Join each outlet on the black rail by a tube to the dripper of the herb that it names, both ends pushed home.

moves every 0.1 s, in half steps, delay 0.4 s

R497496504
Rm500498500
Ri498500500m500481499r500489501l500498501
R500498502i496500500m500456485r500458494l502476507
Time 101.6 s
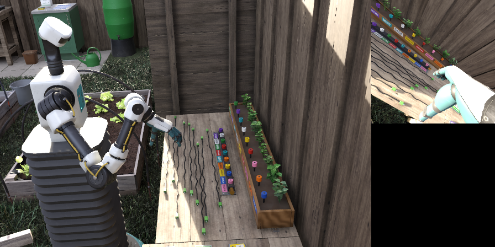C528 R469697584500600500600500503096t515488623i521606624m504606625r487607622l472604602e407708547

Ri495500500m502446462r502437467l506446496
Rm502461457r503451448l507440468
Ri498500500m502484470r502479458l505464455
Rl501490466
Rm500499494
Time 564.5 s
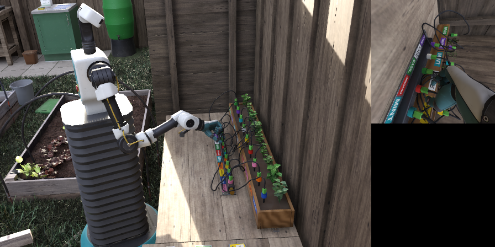C528 R532743665570564469540499592022t515521624i515573625m506544570r490540565l479539558e414729640

R449408508
R460424504
R473446503
R487470503
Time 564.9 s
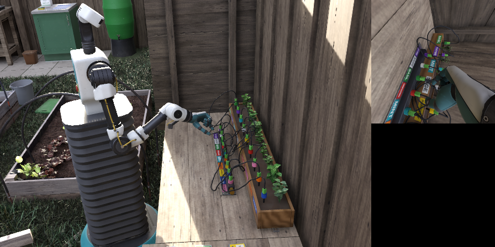C528 R518729670571564469540499592023t515521624i515573625m506544574r490540566l478539559e408730642

R495486503
hold
hold
hold
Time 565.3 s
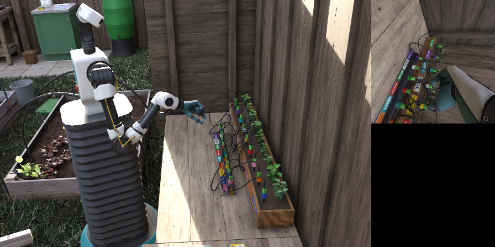C528 R510716670570564469540499592023t515521624i515573625m506544574r490540566l478539559e409730642

hold
hold
hold
R499498504
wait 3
R500498502
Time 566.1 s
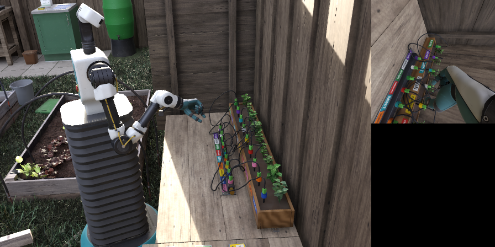C528 R510715670570564469540500591023t515521624i515573625m506544574r490540566l478539559e410730642

hold
hold
hold
hold
hold
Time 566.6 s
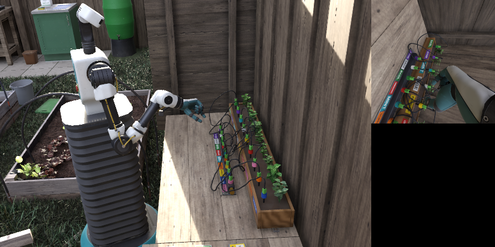C528 R510715670570564469540500591023t515521624i515573625m506544574r490540566l478539559e410730642

hold
hold
hold
hold
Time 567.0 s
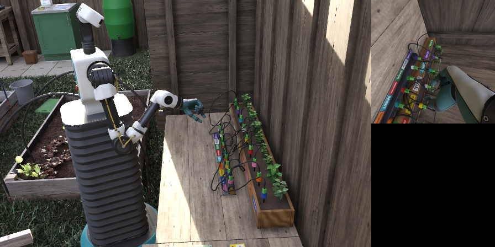C528 R510716670570564469540500591023t515521624i515573625m506544574r490540566l478539559e410730642

hold
hold
hold
hold
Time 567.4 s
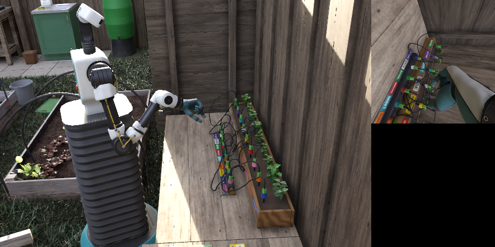C528 R510716670570564469540500591023t515521624i515573625m506544574r490540566l478539559e410730642

done
